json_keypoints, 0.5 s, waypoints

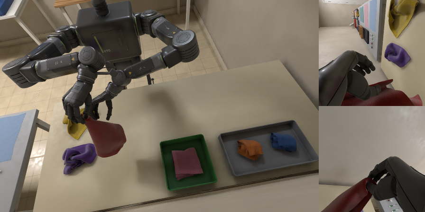R 533 -85 407, 44 -23 -87, 76 -41 50, 1, tips 15 42 122, 21 59 125, 4 58 125, -12 52 122, -28 54 109. L 449 -86 245, 72 -22 -66, 27 96 -3, 38, tips 15 -20 124, 21 -73 126, 4 -74 126, -12 -74 122, -27 -76 110. Base. Camera 824 210 910, -50 -2 -87, 14 99 -10
{"right": {"points": [480.2, -56.6, 510.5, 525.3, -80.2, 401.3, 541.5, -88.9, 412.0], "thumb": [14.6, 42.1, 121.7], "index": [20.9, 59.0, 124.9], "middle": [4.1, 57.8, 125.0], "ring": [-12.3, 52.4, 121.5], "little": [-28.0, 54.3, 109.4]}, "left": {"points": [362.5, -59.3, 324.8, 456.4, -57.6, 244.7, 440.7, -113.7, 246.3], "thumb": [14.8, -20.2, 124.5], "index": [21.1, -73.3, 125.6], "middle": [4.0, -73.8, 125.7], "ring": [-12.4, -73.6, 121.6], "little": [-27.1, -75.5, 109.6]}, "base": [0.0, 0.0, 0.000]}

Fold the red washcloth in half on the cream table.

{"right": {"points": [480.1, -57.0, 511.1, 525.7, -80.9, 402.3, 540.9, -89.1, 412.3], "thumb": [18.8, 65.4, 110.1], "index": [20.0, 42.1, 117.9], "middle": [4.6, 48.9, 120.9], "ring": [-12.3, 52.3, 121.6], "little": [-27.8, 55.2, 109.5]}, "left": {"points": [363.6, -64.0, 322.4, 461.1, -62.6, 246.6, 442.8, -117.8, 244.4], "thumb": [14.6, -19.6, 124.5], "index": [21.1, -73.6, 125.9], "middle": [4.0, -73.1, 124.9], "ring": [-12.4, -74.3, 121.6], "little": [-27.0, -76.2, 109.6]}, "base": [0.2, 0.4, 0.000]}
